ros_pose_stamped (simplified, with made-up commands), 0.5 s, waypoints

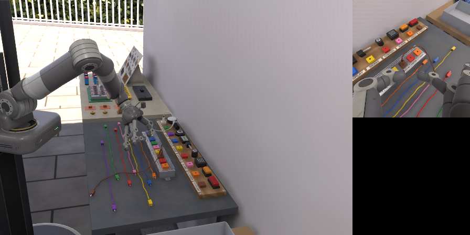R 549 247 148, 66 -22 -72, -32 -95 0, 24, tips 0 -25 158, 30 125 157, 0 23 160, -30 124 157. Base. Camera 910 -1108 863, -15 91 -39, 98 19 6
pose: {position: {x: 0.5489, y: 0.2468, z: 0.1479}, orientation: {x: 0.916, y: -0.148, z: 0.367, w: 0.060}}
gripper: {position: 0.0244}
thumb: {thumb_x: 0.0000, thumb_y: -0.0248, thumb_z: 0.1580}
index: {index_x: 0.0303, index_y: 0.1249, index_z: 0.1568}
middle: {middle_x: 0.0000, middle_y: 0.0229, middle_z: 0.1602}
ring: {ring_x: -0.0303, ring_y: 0.1245, ring_z: 0.1568}
base: {forward: 0.0000, left: 0.0000, turn_left: 0.000}

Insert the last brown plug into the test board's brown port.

pose: {position: {x: 0.5114, y: 0.1822, z: 0.1668}, orientation: {x: 0.974, y: 0.072, z: 0.216, w: -0.014}}
gripper: {position: 0.0243}
thumb: {thumb_x: 0.0000, thumb_y: -0.0251, thumb_z: 0.1575}
index: {index_x: 0.0303, index_y: 0.1248, index_z: 0.1571}
middle: {middle_x: 0.0000, middle_y: 0.0232, middle_z: 0.1594}
ring: {ring_x: -0.0303, ring_y: 0.1241, ring_z: 0.1574}
